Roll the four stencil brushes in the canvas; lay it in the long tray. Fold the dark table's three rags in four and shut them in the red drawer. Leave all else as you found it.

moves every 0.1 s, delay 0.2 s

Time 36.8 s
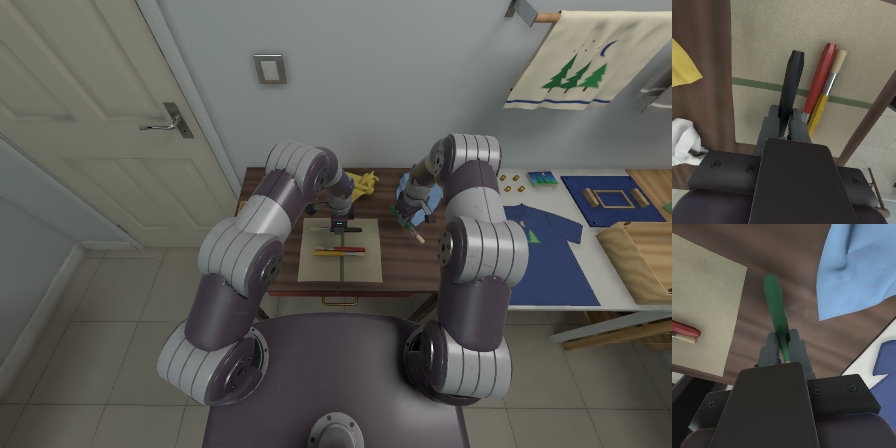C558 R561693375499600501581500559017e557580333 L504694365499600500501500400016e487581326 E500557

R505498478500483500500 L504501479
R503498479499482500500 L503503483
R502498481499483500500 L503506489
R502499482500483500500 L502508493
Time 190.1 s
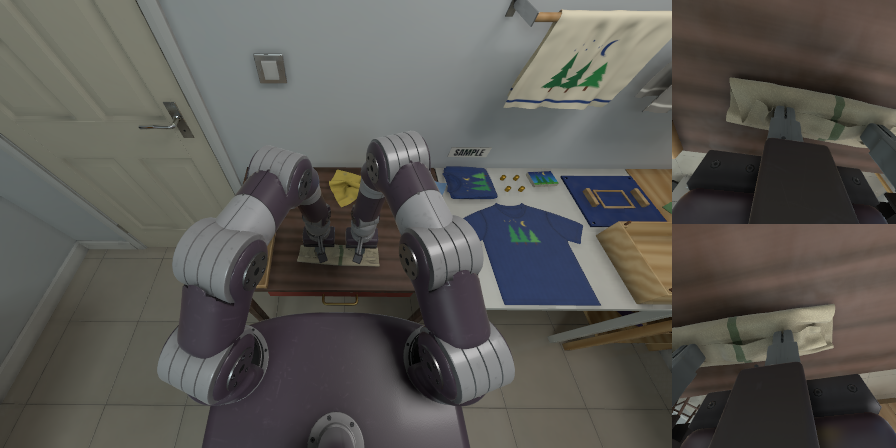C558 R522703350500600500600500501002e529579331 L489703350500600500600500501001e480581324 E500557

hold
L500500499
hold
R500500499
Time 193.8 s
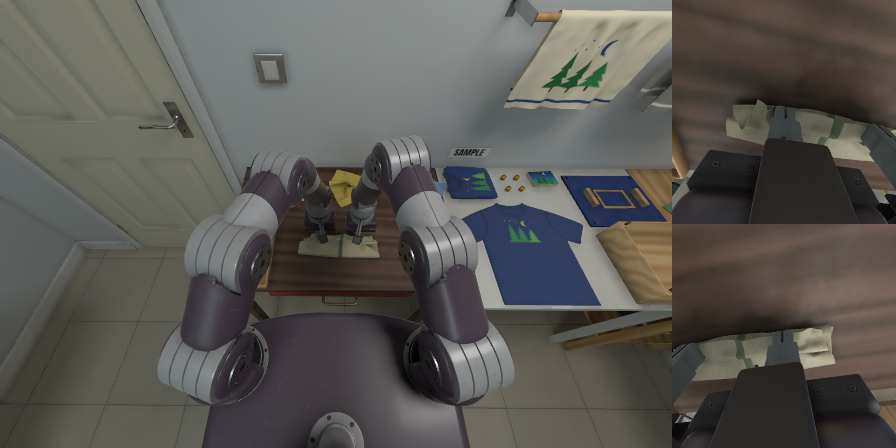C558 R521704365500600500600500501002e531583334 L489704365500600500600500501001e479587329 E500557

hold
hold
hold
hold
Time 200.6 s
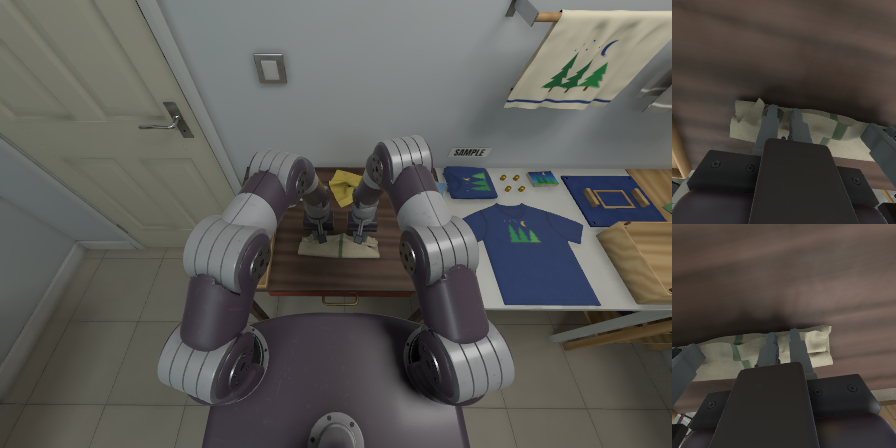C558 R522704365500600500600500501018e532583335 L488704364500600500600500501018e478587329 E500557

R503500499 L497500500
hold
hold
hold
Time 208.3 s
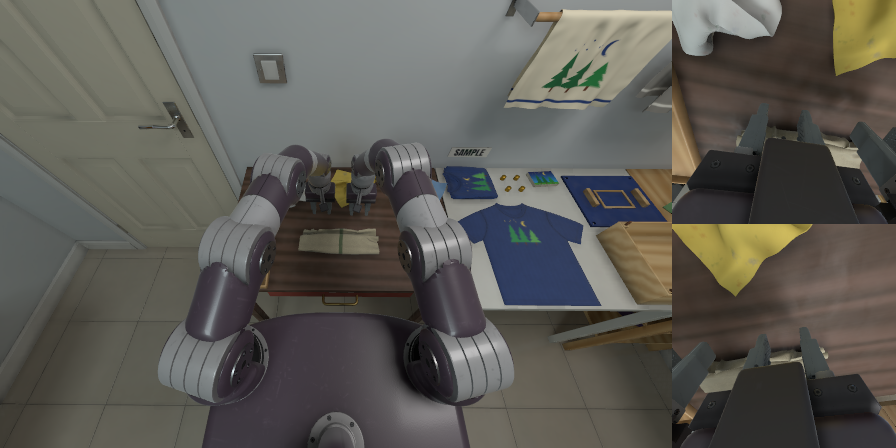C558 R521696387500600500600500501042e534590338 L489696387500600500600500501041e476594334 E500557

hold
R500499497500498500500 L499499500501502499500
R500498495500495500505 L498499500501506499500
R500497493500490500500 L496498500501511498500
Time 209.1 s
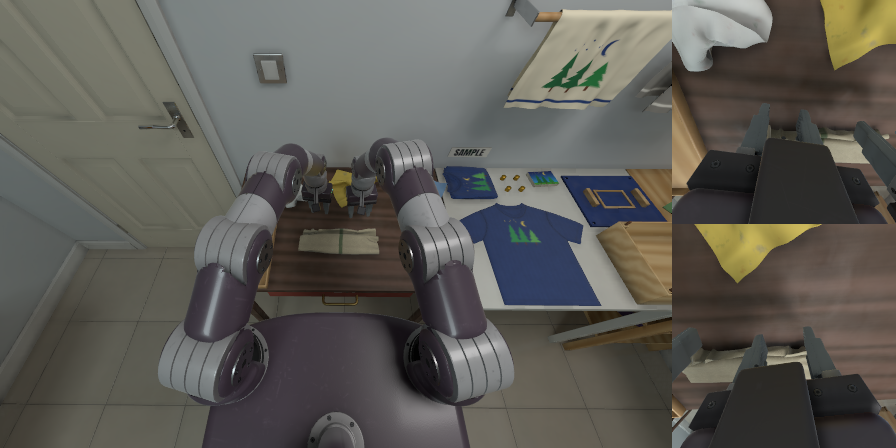C558 R522695384500600500599500517051e534588337 L487695387504600502599496484037e474593334 E500557

R501496488500484500504 L493498501502518496500
R501497488500484500500 L493498501502518497500
R501497488500484500503 L493498501502518497496
R501496489500484500500 L493498501502518496500
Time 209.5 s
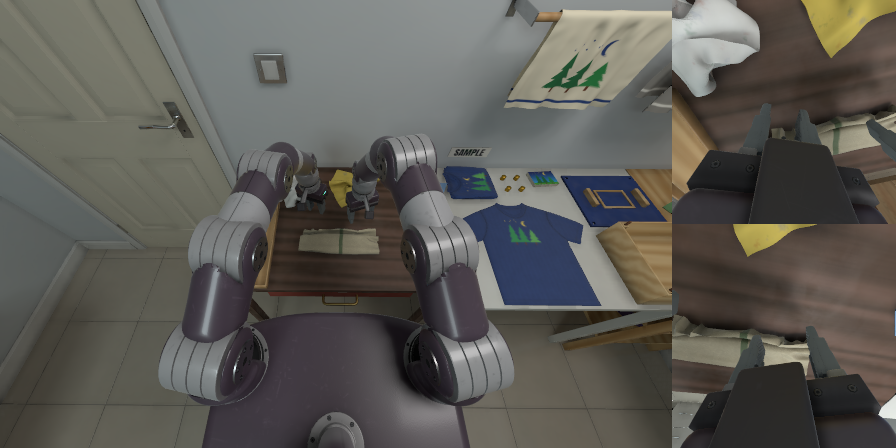C558 R522694380500600500593500536058e534583335 L484695388510599503592492462035e470592334 E500557

R501497488499484500504 L493498501502518496500
R500497488499484500500 L493498501502518496500
R500497489500484500504 L494498500502517496495
R498497489500483500500 L497499500504517495500
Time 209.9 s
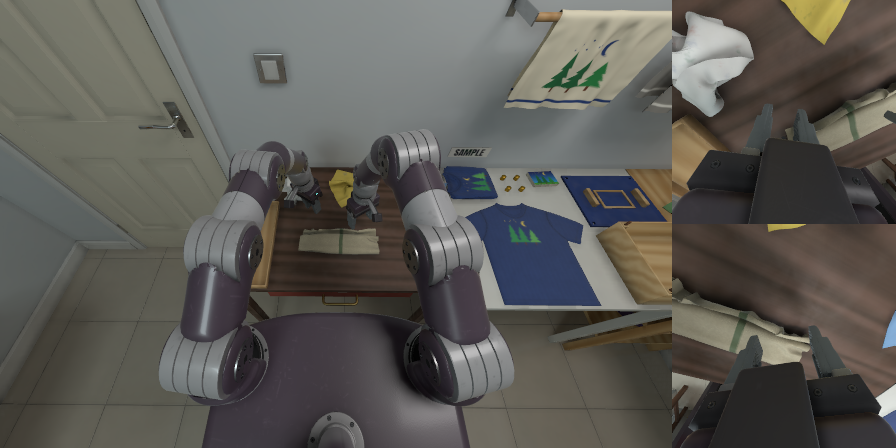C558 R523693375500600500580500560065e534580334 L481695389517599502576488436031e466593335 E500557

R497498489500483500504 L499500499505516494500
R495499489500483500500 L501501499505515492500
R494500489500482500505 L504502499506515491496
R493500490500482500500 L505502499506515491500
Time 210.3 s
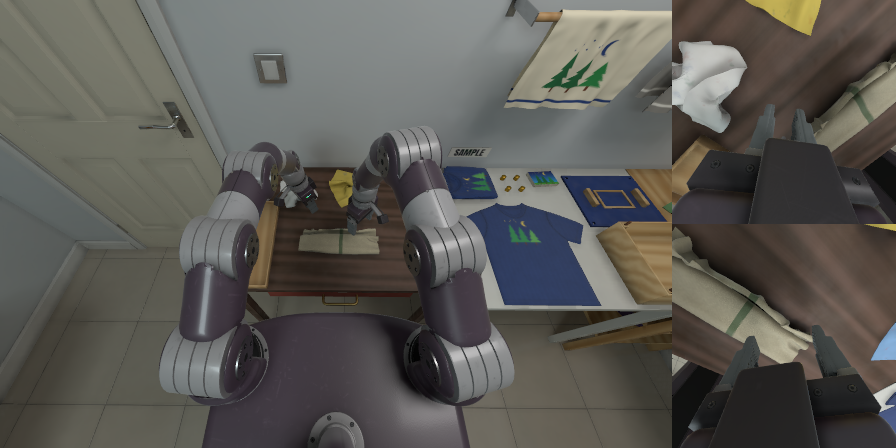C558 R522692371500600500566500575073e533577332 L480695389524597502560487421026e463593335 E500557

R493500490500482500504 L505502498507515492497
R493500489500482500500 L505502498507515491500
R493500490500482500504 L505502498507515491500
R493500490500482500500 L505502498506515491500
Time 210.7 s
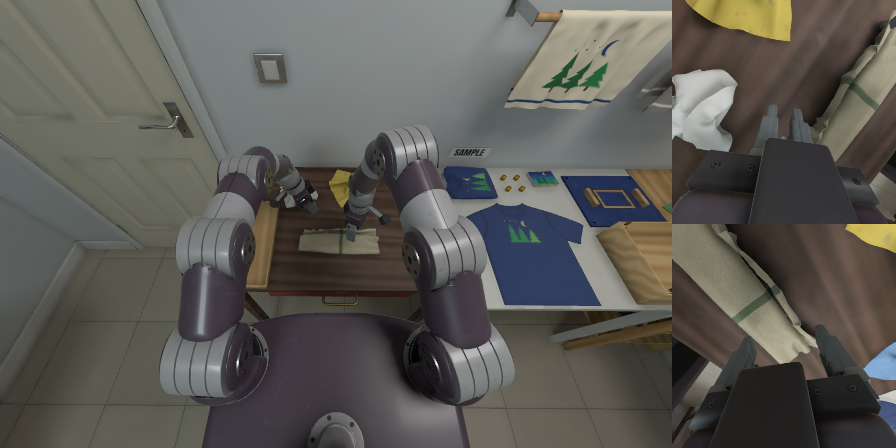C558 R519692367500600500544500590082e531576331 L482696389536593504540489409019e460596335 E500557

R493500490500483500504 L506503497506515491496
R493500490500483500500 L505502497506514491500
R494501491500484500500 L504501497506513492500
R496501493500488500500 L503501498505510494500
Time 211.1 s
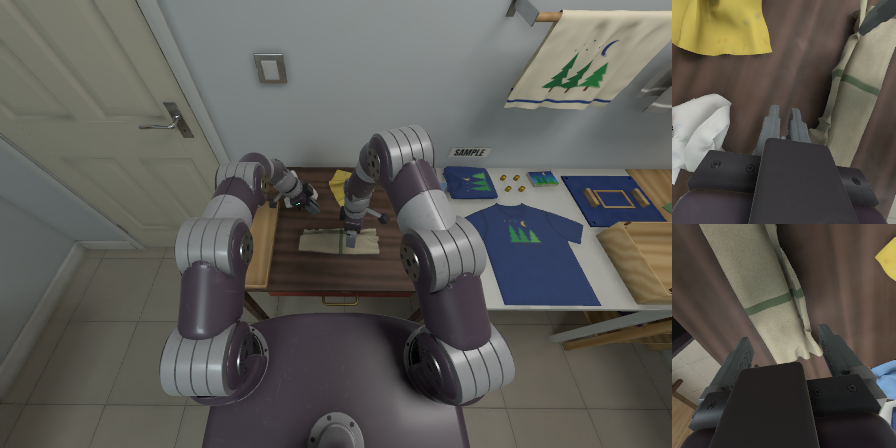C558 R516693363500600501516499599090e529575329 L484697389550586503515495401015e457600335 E500557

R497500495500492500500 L503501498503507496500
R498499497500496500500
hold
hold
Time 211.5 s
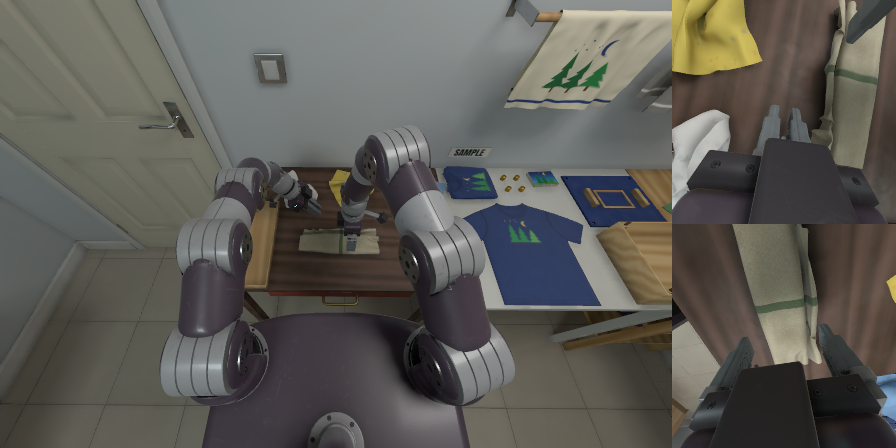C558 R514693360500600500500500600090e527574328 L486698388557582501501500400015e455605335 E500557

R501499499
hold
hold
hold
R501499499
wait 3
R495504497500500500503
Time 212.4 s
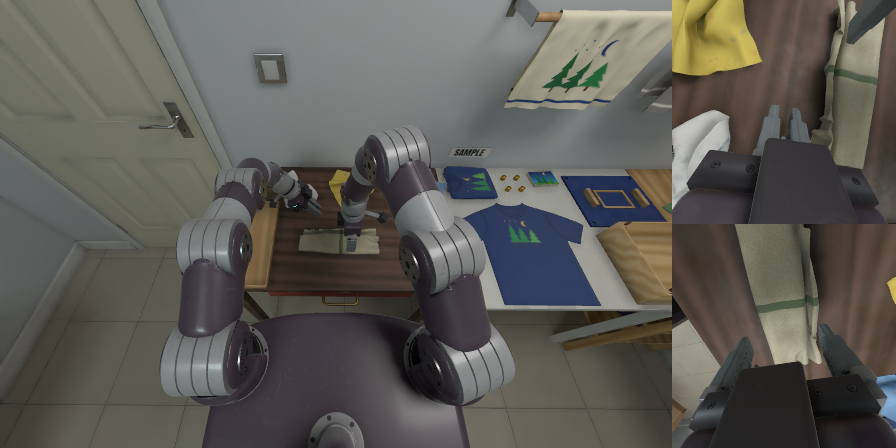C558 R514693360500600500499500600090e527574328 L486698388557582501502500400015e455605336 E500557

R490510495500500500504
R486515493
R485517493
R489516494
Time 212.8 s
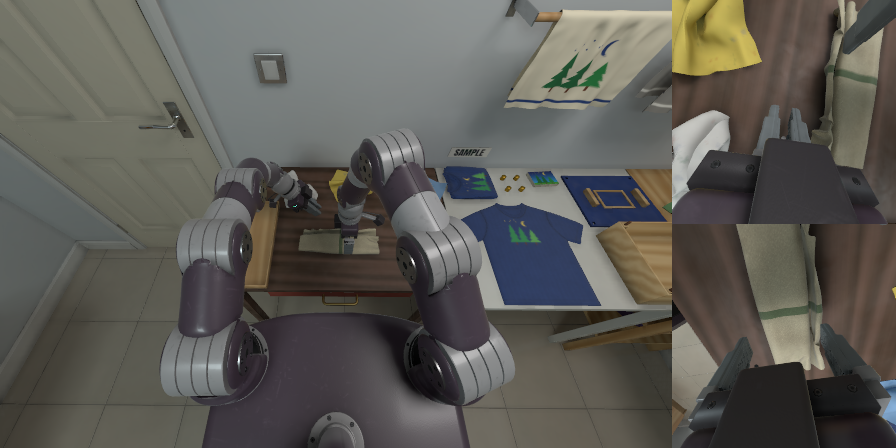C558 R512696359500600500499500600094e525576328 L486698388557582501502500400015e455605336 E500557

R495513496
R499510497
R500508497
R500507496
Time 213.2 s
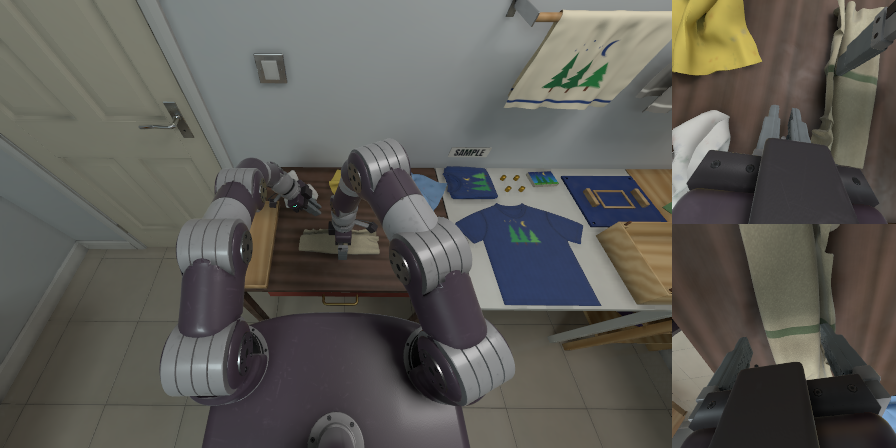C558 R508703357500600500499500600094e521582329 L486698388557582501502500400015e455605336 E500557

R500507495
R501506494
R501505493
R500503491
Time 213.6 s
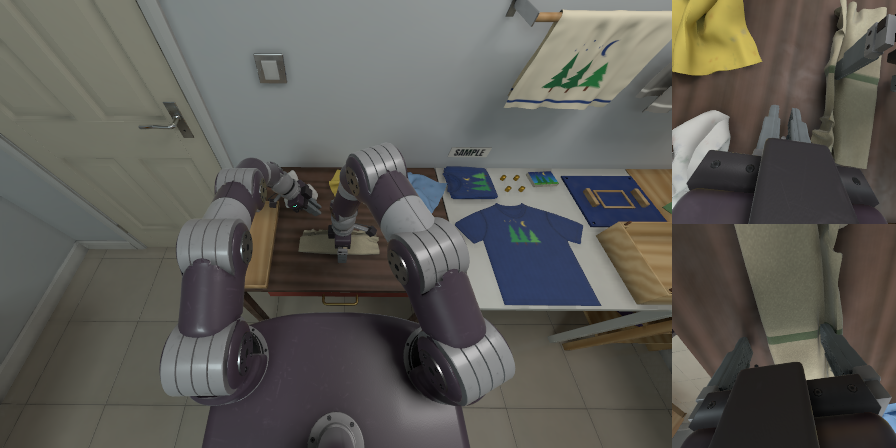C558 R508706356500600500499500600094e520584330 L486698388557582501502500400015e455605336 E500557

R500501489
R500500488
R500499487
R500499488
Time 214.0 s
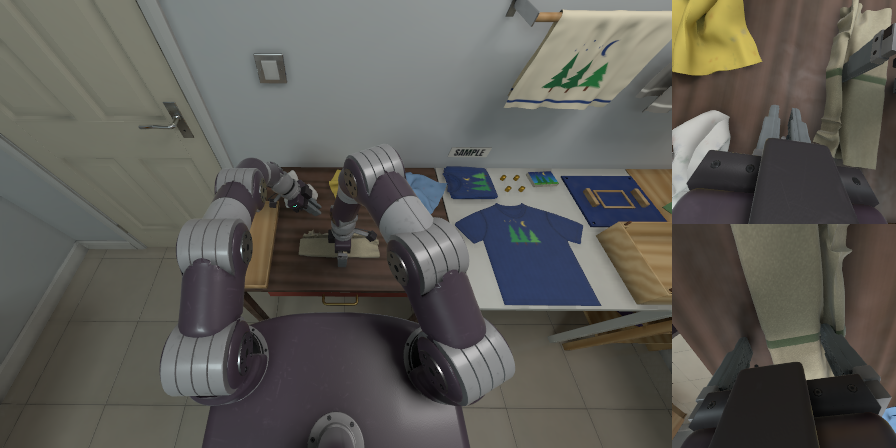C558 R508707352500600501499499600094e520584329 L486698388557582501502500400015e455605336 E500557

R501500491
R501500495
hold
hold
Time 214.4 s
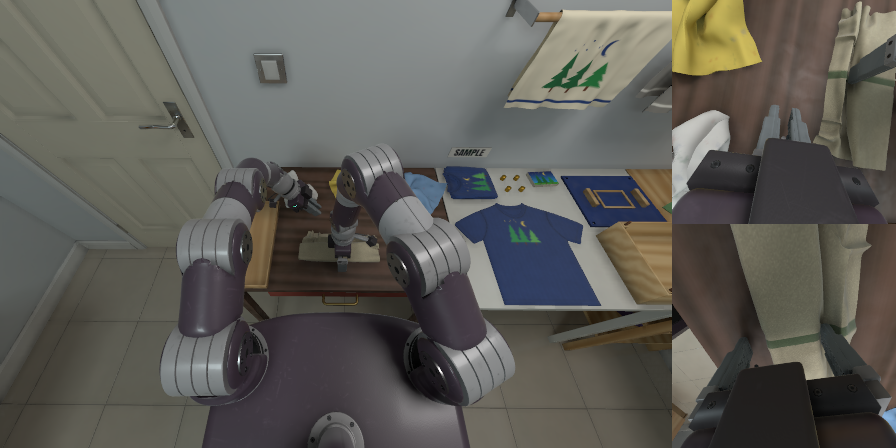C558 R508707348500600501499499600094e519583328 L486698388557582501502500400015e455605336 E500557

hold
hold
hold
hold
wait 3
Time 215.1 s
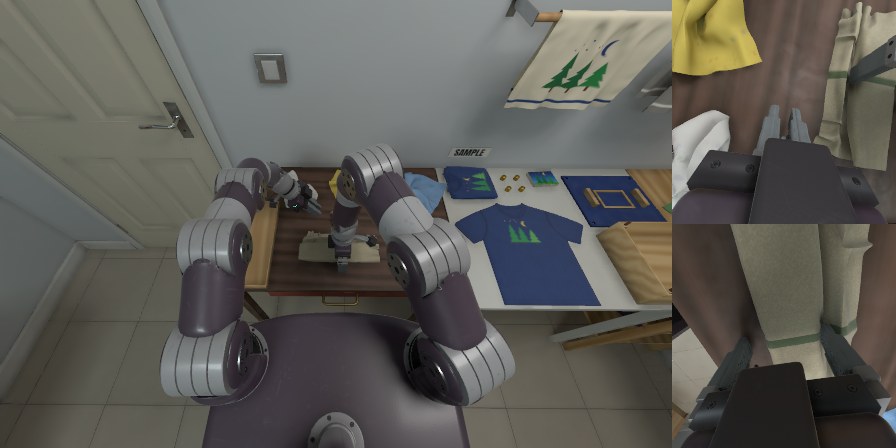C558 R508707348500600501499499600094e519583328 L486698388557582501502500400015e455605336 E500557

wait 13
L504500492500500499496
R500499500500500500495 L508501485500501497492
L512501479501501496500
R501500500500500500496 L514502475500500496495
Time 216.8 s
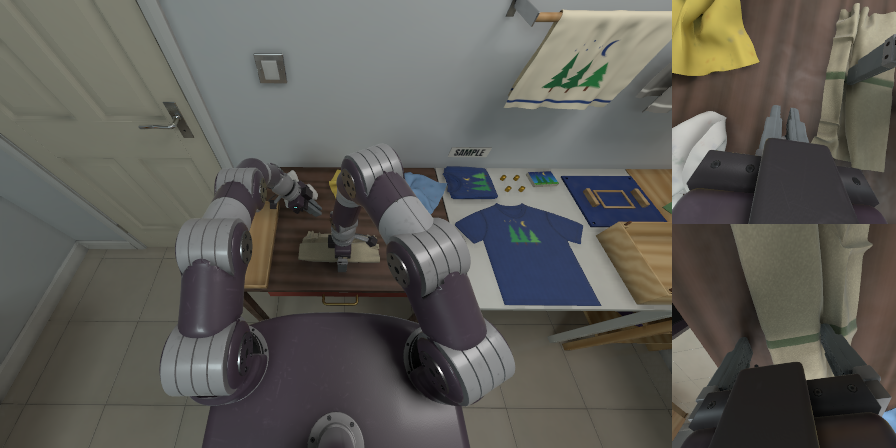C558 R508707348500600500499500600094e519583328 L487699386558581501502500400004e455604335 E500557

R501500501 L515503474500500496500
R501499502500500500496 L514503475500500496500
R500499502 L511504480500500497500
R500499501500500500497 L509505484
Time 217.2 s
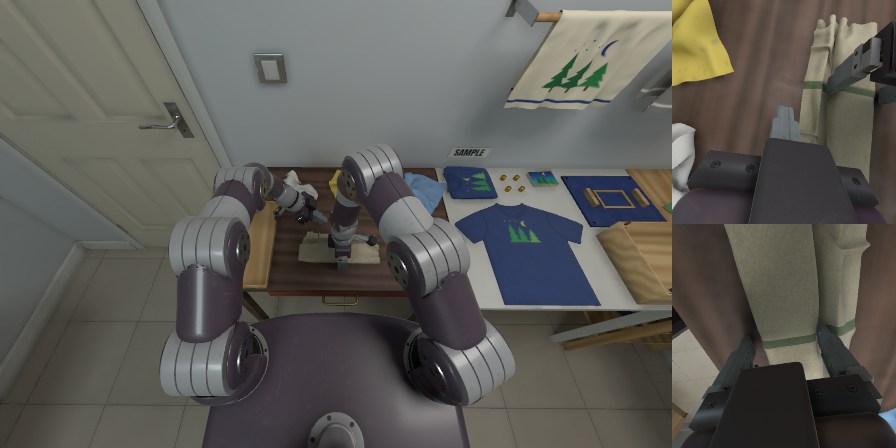C558 R508707349500600500499500600081e519584328 L492700377563578501501501400000e456601333 E500557

R500499501 L507507487
R500499502500500500495 L506507489
R500499502 L504506493
R501499502 L502506496
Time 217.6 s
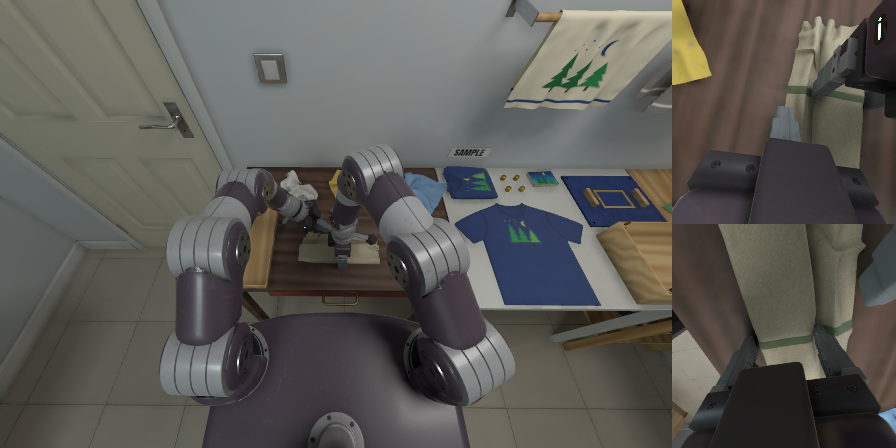C558 R508707350500600500499500600073e519584328 L496703371564577501502501400000e458601331 E500557

L501506499
R500499501500500500497 L501504499
L500502499
hold
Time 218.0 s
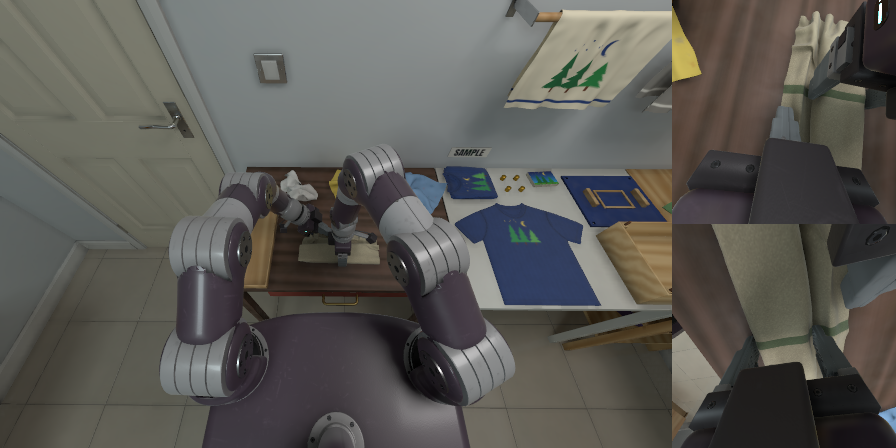C558 R508707351500600500499500600070e519584329 L497705370564577501501500400000e459603331 E500557

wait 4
L501500499
hold
L500501499
hold
hold
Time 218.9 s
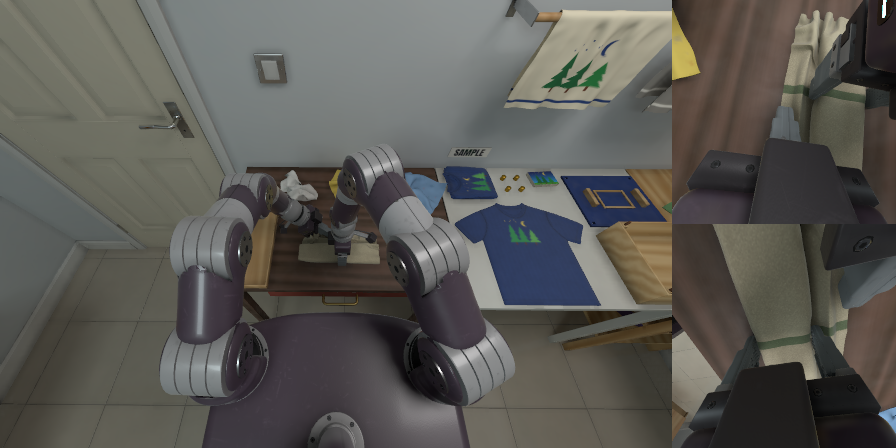C558 R508707351500600500499500600070e519584329 L497706370564577501501500400000e459604331 E500557

L501501500
L501501501
L500501502
L500500503
L501501503
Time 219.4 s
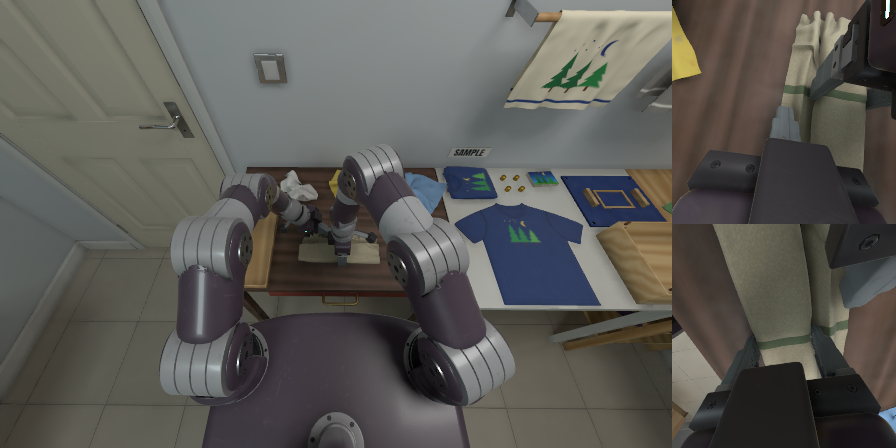C558 R508707351500600500499500600070e519584329 L497706370564576501501500400000e459604331 E500557

L501501503
L500501503
L500500503
hold
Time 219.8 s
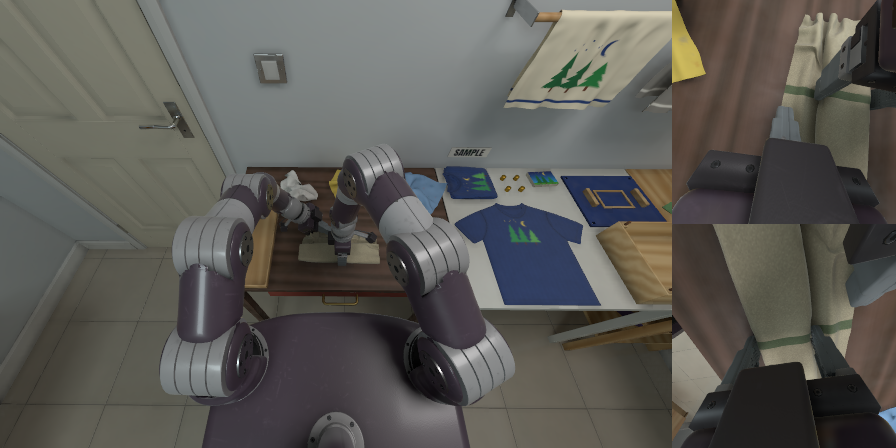C558 R508707351500600500499500600070e519584329 L497706372564576501501500400000e459605332 E500557

L501500500
hold
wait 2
R501500498500500500496 L501501499
R501500497
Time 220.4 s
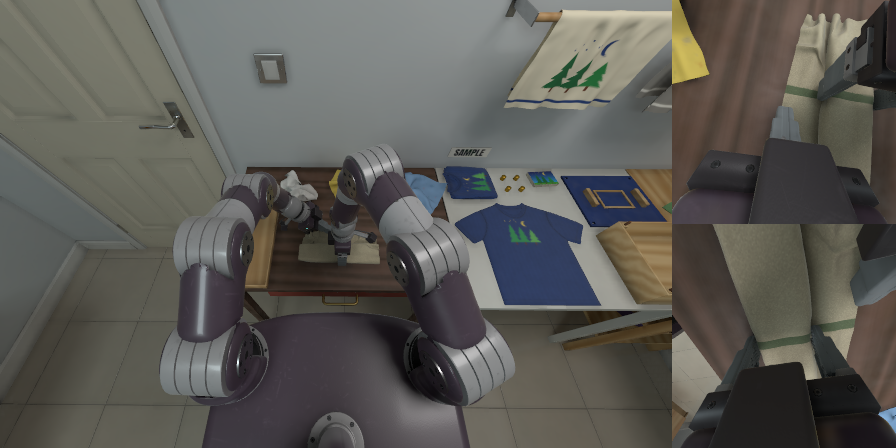C558 R508707351500600500499500600070e519584329 L497706373564577501501500400000e459605332 E500557

R500499497500500500496
R500500496
R501501496500500500496
R501501496
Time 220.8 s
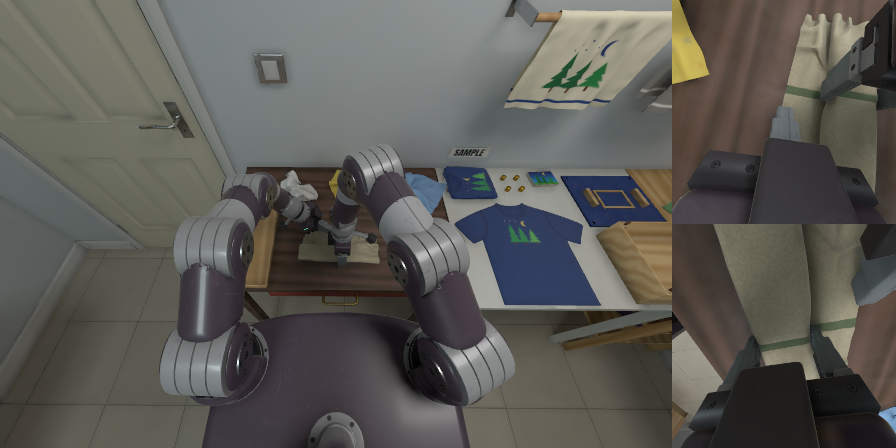C558 R508707351500600500499500600067e519584329 L497706373564577501501501400000e459605332 E500557

R501502495500500500496
R501502496500500500506
R500501496500500500506
R500499496500500500506
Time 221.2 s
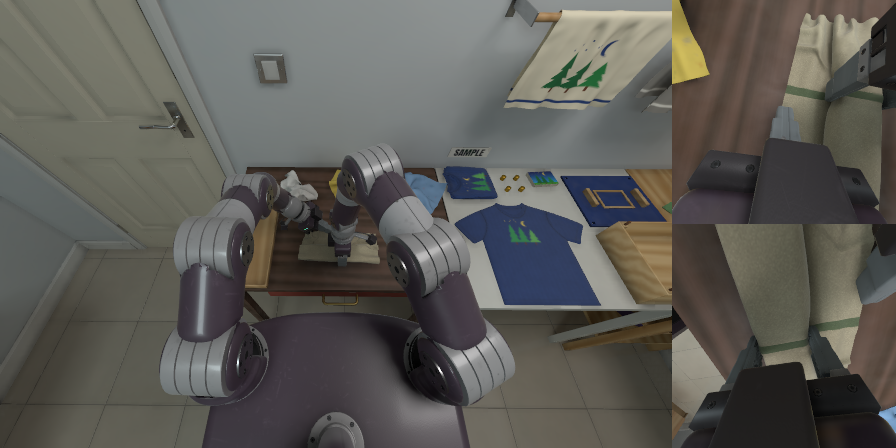C558 R508707350500600501499499600062e519583328 L497706373564577501501501400000e459605332 E500557

R500499497500500500506
R501499497500500500506
R501500497500500500506
R500500496500500500506
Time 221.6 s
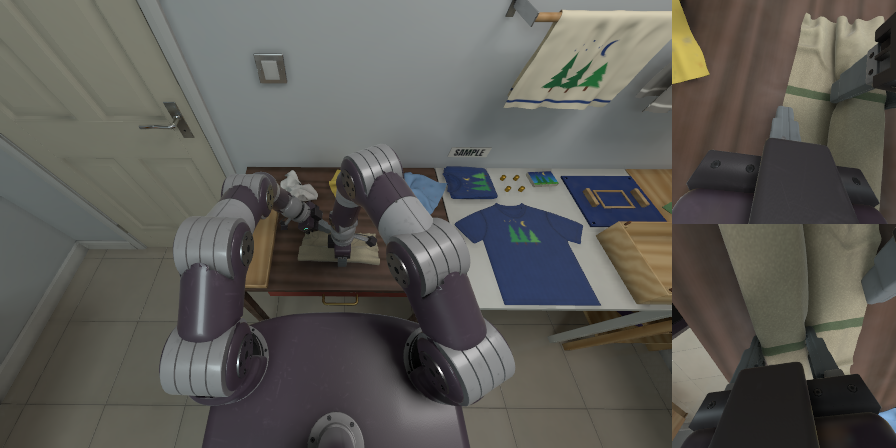C558 R508707349500600501499499600054e518583328 L497706373564577501501500400000e459605332 E500557

R500499496500500500506
R500499497500500501506
R500499498500500501506
R501499499500500500506
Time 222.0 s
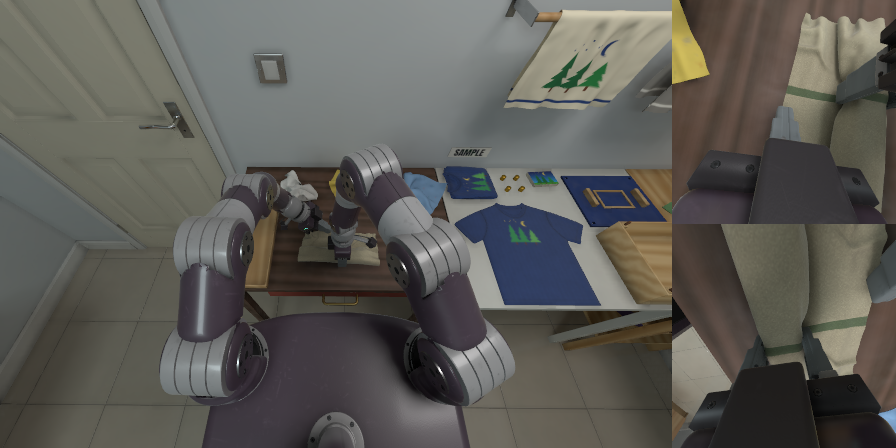C558 R508707347500600501499499600046e518583328 L497706373564577501501500400000e459605332 E500557

R501499500500500500506
R500500500500500500506
R500500499500500500506
R500499499500500500508
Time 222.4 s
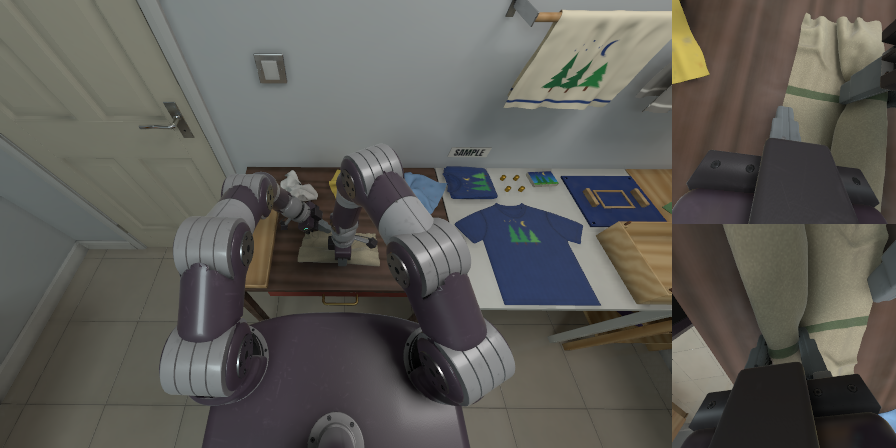C558 R508707347500600500499500600038e518583328 L497706373564577501501500400000e459605332 E500557

hold
hold
hold
hold
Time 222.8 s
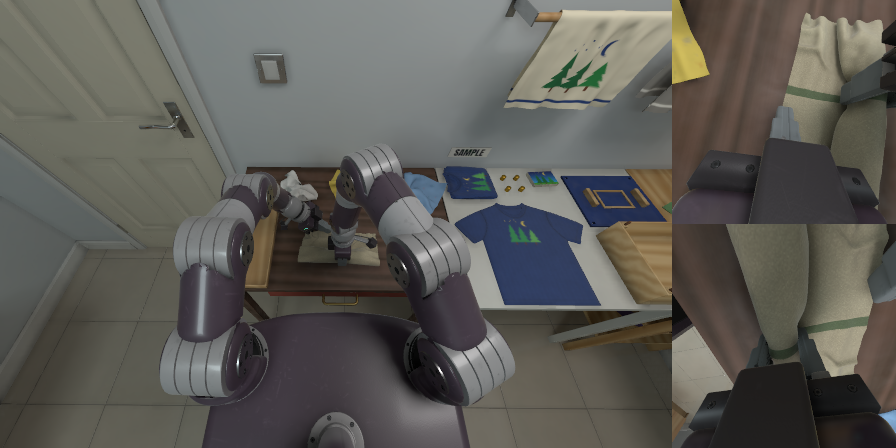C558 R508707347500600500499500600036e518583328 L497706373564577501501500400000e459605332 E500557

R501500501500500500504
R501500502500500500512
R501499503
R500498503
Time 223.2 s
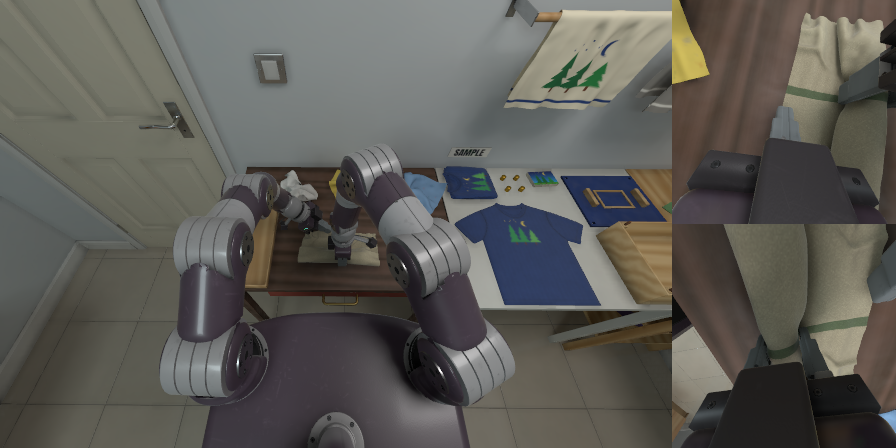C558 R508707348500600500499500600048e518583328 L497706373564577501501501400000e459605332 E500557

R500497504
R501496505500500500503
R501494506
R501493506
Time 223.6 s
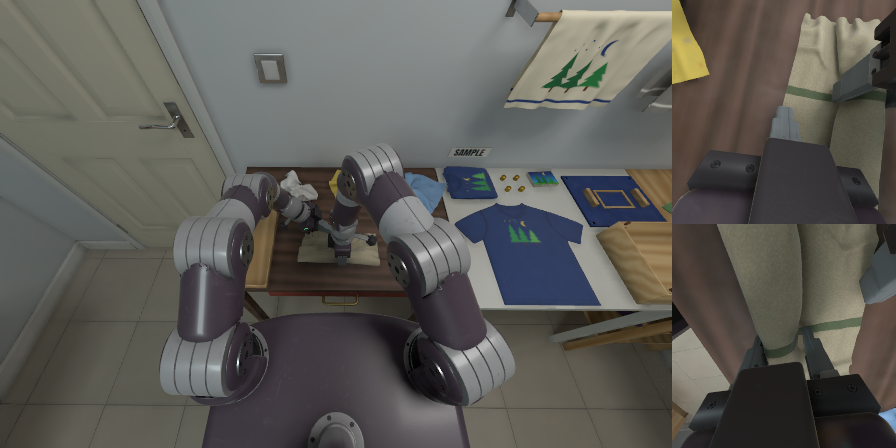C558 R508707349500600500499500600051e519583328 L497706373564577501501500400000e459605332 E500557

R500493505
R500493505
R500493507
R501493507
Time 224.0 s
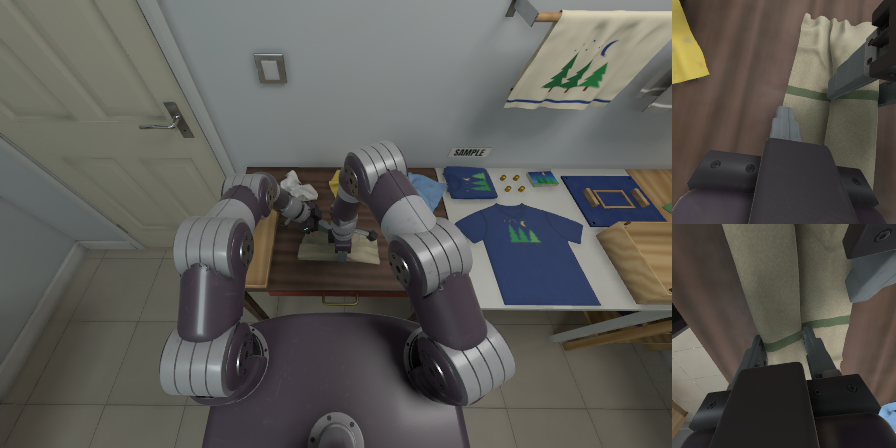C558 R508705352500600500499500600051e520582328 L497706373564577501501500400000e459605332 E500557

R501494507
R501495508
R501496508
R501496508
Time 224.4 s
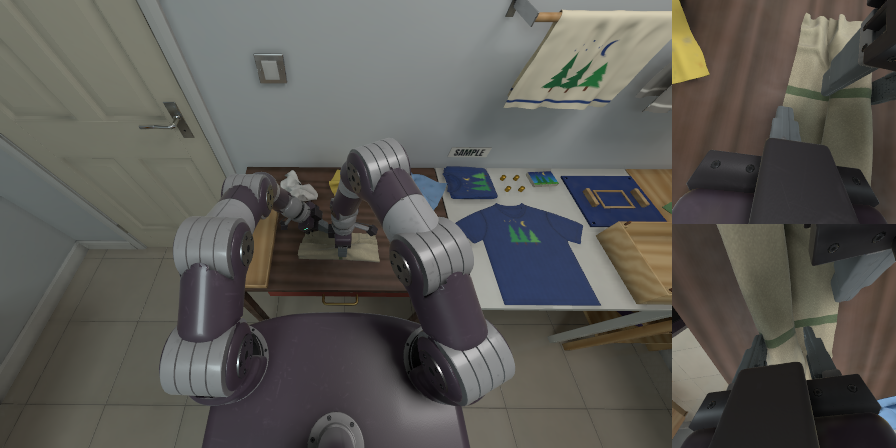C558 R508702355500600500499500600051e521581328 L497706373564577501501500400000e459605332 E500557

R500496507
R500497508
R500497508
R501498508
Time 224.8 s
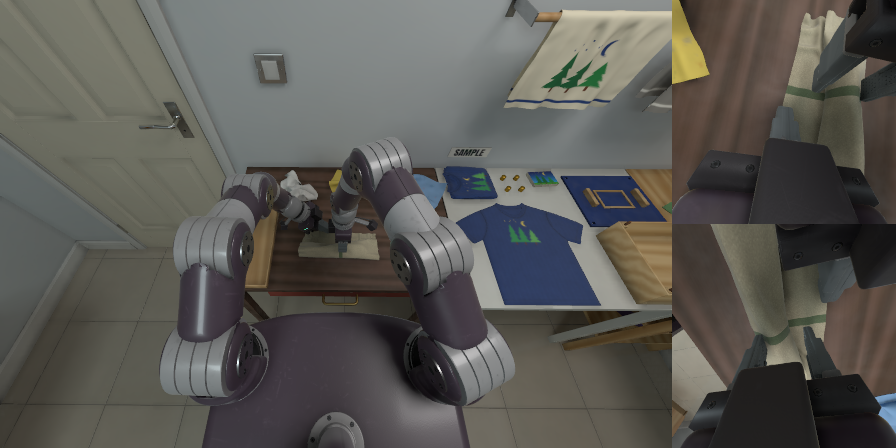C558 R508701358500600500499500600051e522581329 L497706373564577501501500400000e459605332 E500557

R501498507
R501498505
hold
hold
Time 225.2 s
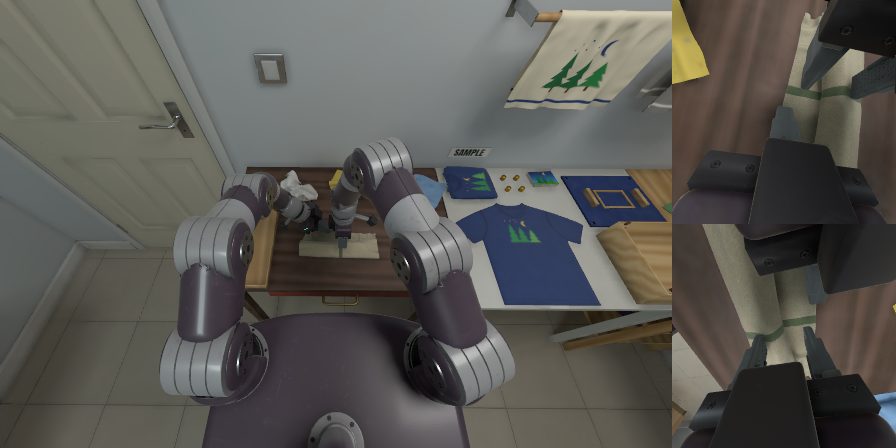C558 R508700362500600500499500600051e522581330 L497706373564577501501500400000e459605332 E500557

hold
hold
hold
hold
hold
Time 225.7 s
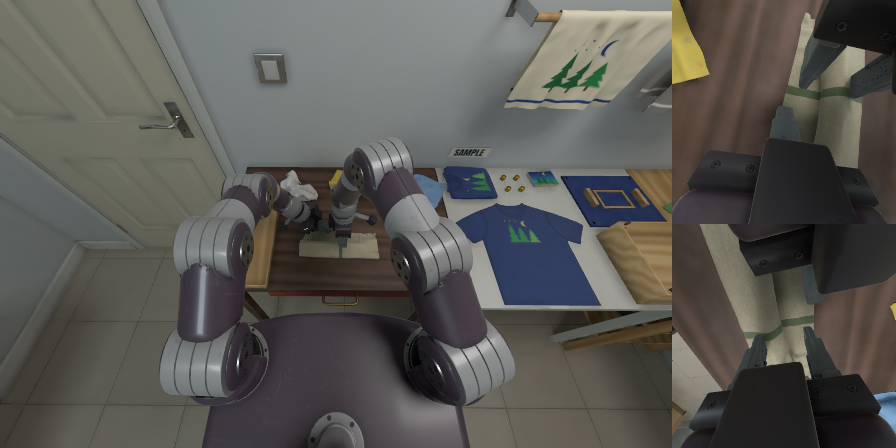C558 R508700362500600500499500600051e522582330 L497706373564577501501500400000e459605332 E500557

hold
hold
hold
hold
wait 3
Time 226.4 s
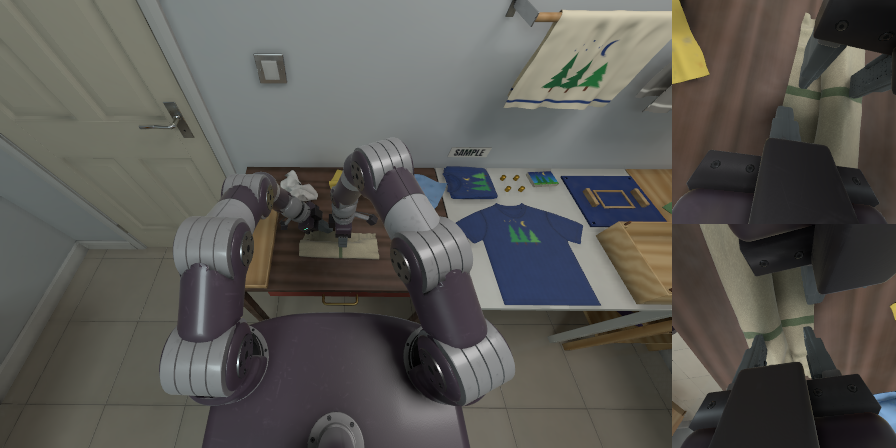C558 R508700362500600500499500600051e522582330 L497706373564577501501500400000e459605332 E500557

hold
hold
hold
hold
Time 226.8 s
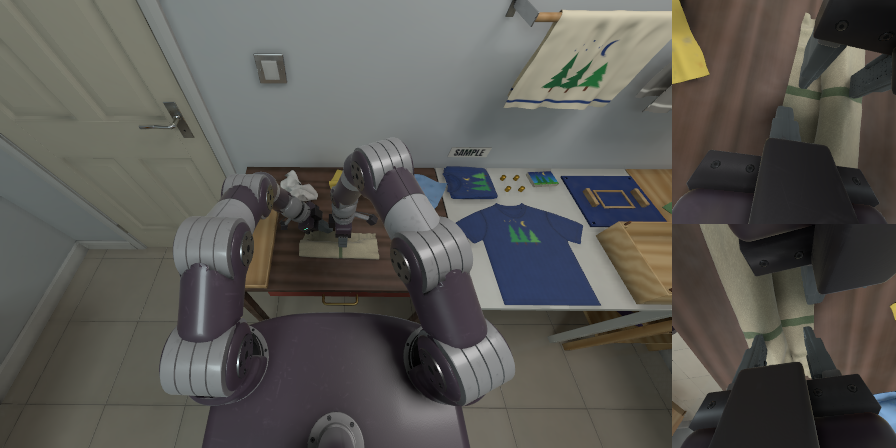C558 R508700362500600500499500600051e522582330 L497706373564577501501500400000e459605332 E500557

hold
R500499498 L499499499
R500498497500500500488 L497496499500500501510
R499497495 L495493500500500503508
R499497492500500500488 L493489501500500504503
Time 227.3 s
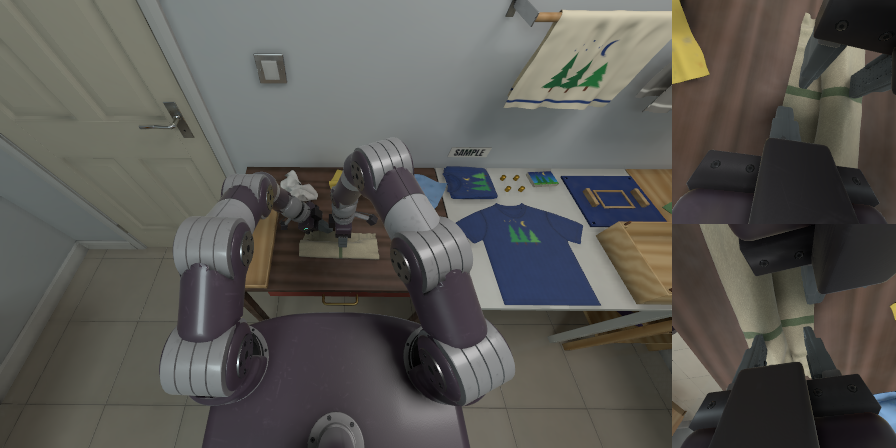C558 R508700362500600500499500600051e522581330 L497706373564577501501500400000e459605332 E500557

R499497490 L491487502500501505500
R499497490500500500494 L488487502500501507517
R498498491 L485487503500500510500
R499500491500500500495 L482486505500500512514
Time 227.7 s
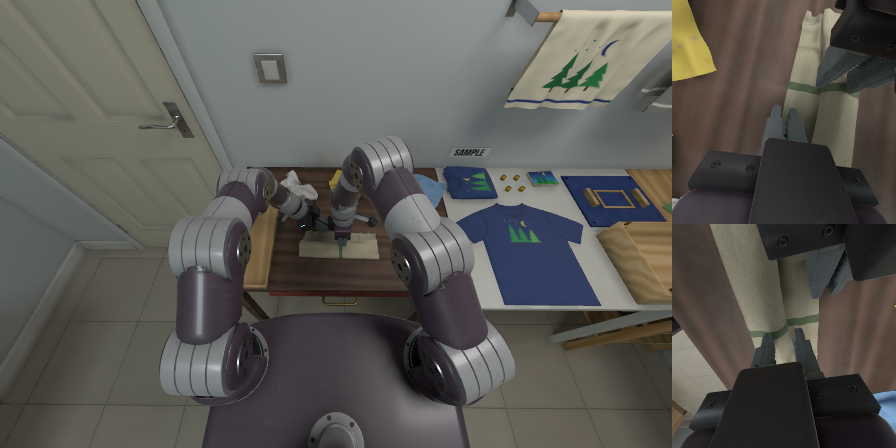C558 R507699360500600500499500600028e522580329 L494703373561579501501500400009e458600331 E500557

R499501491 L479486506500500514500
R499501492500500500494 L478486506500500516515
R499501492 L479486506500500516500
R500501492 L480487506500500514503
